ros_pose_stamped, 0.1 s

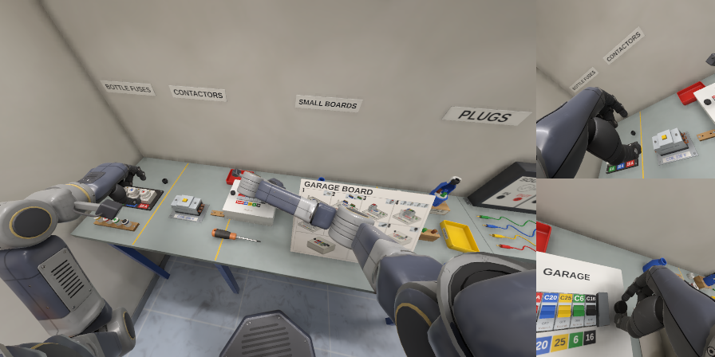R 563 -94 99, 2 -4 -100, 66 -75 4, 12, tips 14 28 124, 15 67 126, 7 44 63, -10 41 57, -22 41 52. L 467 284 346, 38 -6 -92, -91 14 -39, 32, tips 15 -15 125, 15 -78 126, 7 -44 74, -10 -40 66, -22 -39 59. Base. Camera 112 -11 725, 66 -10 -74, -15 -99 0
right_pose: {position: {x: 0.5635, y: -0.0936, z: 0.0993}, orientation: {x: 0.935, y: 0.354, z: 0.002, w: 0.020}}
right_gripper: {position: 0.0122}
right_thumb: {thumb_x: 0.0140, thumb_y: 0.0282, thumb_z: 0.1242}
right_index: {index_x: 0.0150, index_y: 0.0665, index_z: 0.1261}
right_middle: {middle_x: 0.0066, middle_y: 0.0442, middle_z: 0.0628}
right_ring: {ring_x: -0.0098, ring_y: 0.0414, ring_z: 0.0570}
right_little: {little_x: -0.0221, little_y: 0.0407, little_z: 0.0522}
left_pose: {position: {x: 0.4668, y: 0.2844, z: 0.3464}, orientation: {x: -0.640, y: 0.743, z: -0.150, w: 0.128}}
left_gripper: {position: 0.0316}
left_thumb: {thumb_x: 0.0154, thumb_y: -0.0145, thumb_z: 0.1245}
left_index: {index_x: 0.0151, index_y: -0.0783, index_z: 0.1257}
left_middle: {middle_x: 0.0066, middle_y: -0.0439, middle_z: 0.0744}
left_ring: {ring_x: -0.0098, ring_y: -0.0404, ring_z: 0.0660}
left_little: {little_x: -0.0216, little_y: -0.0394, little_z: 0.0593}
base: {forward: 0.0000, left: 0.0000, turn_left: 0.000}

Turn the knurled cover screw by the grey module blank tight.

right_pose: {position: {x: 0.5636, y: -0.0933, z: 0.0986}, orientation: {x: 0.855, y: 0.518, z: 0.006, w: 0.017}}
right_gripper: {position: 0.0128}
right_thumb: {thumb_x: 0.0150, thumb_y: 0.0272, thumb_z: 0.1242}
right_index: {index_x: 0.0149, index_y: 0.0663, index_z: 0.1250}
right_middle: {middle_x: 0.0066, middle_y: 0.0433, middle_z: 0.0689}
right_ring: {ring_x: -0.0098, ring_y: 0.0413, ring_z: 0.0611}
right_little: {little_x: -0.0210, little_y: 0.0402, little_z: 0.0558}
left_pose: {position: {x: 0.4670, y: 0.2843, z: 0.3464}, orientation: {x: -0.640, y: 0.743, z: -0.149, w: 0.129}}
left_gripper: {position: 0.0312}
left_thumb: {thumb_x: 0.0153, thumb_y: -0.0147, thumb_z: 0.1245}
left_index: {index_x: 0.0150, index_y: -0.0785, index_z: 0.1257}
left_middle: {middle_x: 0.0066, middle_y: -0.0439, middle_z: 0.0745}
left_ring: {ring_x: -0.0098, ring_y: -0.0404, ring_z: 0.0662}
left_little: {little_x: -0.0208, little_y: -0.0395, little_z: 0.0595}
base: {forward: -0.0001, left: -0.0002, turn_left: 0.000}
